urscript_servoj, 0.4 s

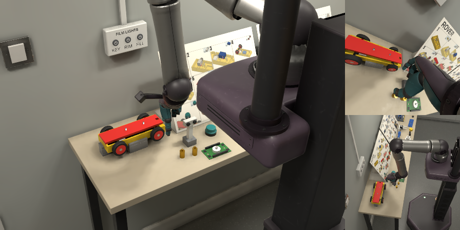R joints -23 74 -1 116 35 -44 11, 434 82 117, 0 1 -100, 93 -36 0, 42, tips 15 8 124, 15 86 125, 6 44 74, -10 40 66, -21 39 60. Torso joints 935. Base. Camera -474 589 884, 71 -41 -57, -51 -86 -1
servoj([-0.4011, 1.2833, -0.0151, 2.0169, 0.6134, -0.7609, 0.1899])
rq_move(143)
set_thumb([0.015, 0.008, 0.124])
set_index([0.015, 0.086, 0.125])
set_middle([0.006, 0.044, 0.074])
set_ring([-0.010, 0.040, 0.066])
set_little([-0.021, 0.039, 0.060])
set_torso([0.935])
set_base([0.000, 0.000, 0.0000])

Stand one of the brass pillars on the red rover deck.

servoj([-0.3780, 1.2948, 0.0111, 2.1373, 0.6858, -0.8562, 0.2960])
rq_move(145)
set_base([0.000, 0.000, 0.0002])
